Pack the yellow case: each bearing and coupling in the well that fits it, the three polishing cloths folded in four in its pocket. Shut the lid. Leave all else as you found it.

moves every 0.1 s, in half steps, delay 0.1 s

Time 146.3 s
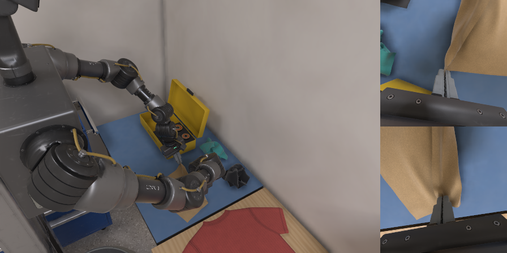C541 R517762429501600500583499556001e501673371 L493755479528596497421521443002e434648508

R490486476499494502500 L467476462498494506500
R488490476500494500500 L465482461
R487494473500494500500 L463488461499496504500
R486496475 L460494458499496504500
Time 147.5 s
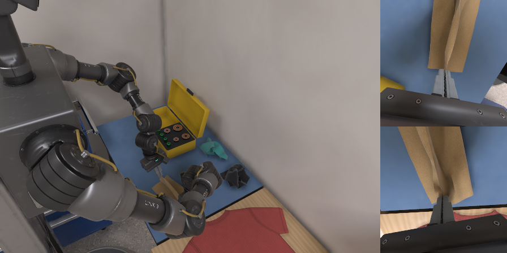C541 R509762414500600500575500566001e501679354 L471756455521598497426514434002e431655505

R492520483500494500500 L476538475499494504500
R495520488500494500500 L482538483499496504500e501524480
R496518493500494500500 L489536489499496504500
R497516495 L494528492499496502500
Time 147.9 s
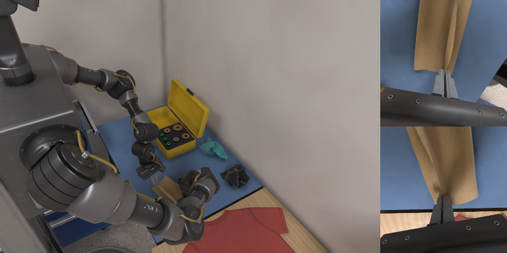C541 R508765412500600500573500568001e501681352 L468763451518598497428512432002e431660501

R499512498500498500500 L493522496499496502500
R499506498 L495512496
hold
hold
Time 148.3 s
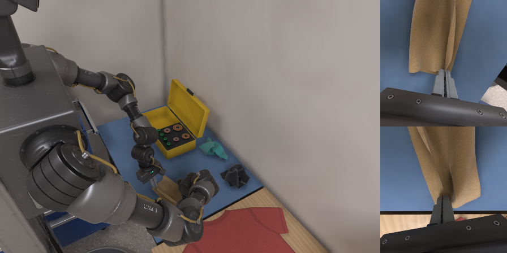C541 R507767411500600500572500569001e500681351 L467766450518598497429511430002e431663499

L500504500
hold
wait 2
R500502500 L500504500499500502510
R500504500500500500510 L500504500499500502518
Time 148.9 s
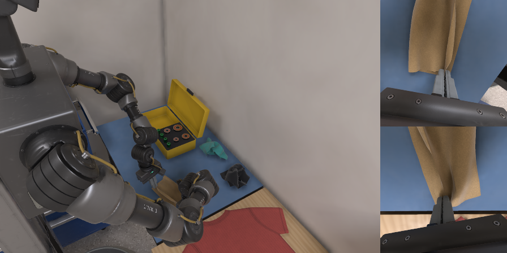C541 R507767411500600500572500569001e500681351 L467766450518598497429511430002e431663499

hold
hold
hold
R500500500500500500509 L500498500500500500504
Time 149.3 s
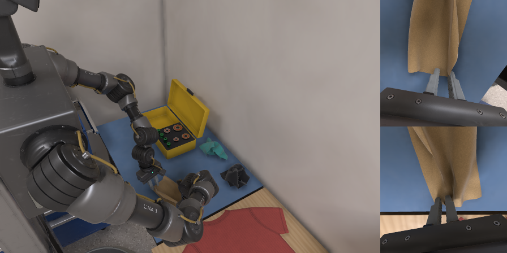C541 R508768411500600500572500569011e500681351 L467767450517598497429510430020e431663499

hold
hold
hold
hold
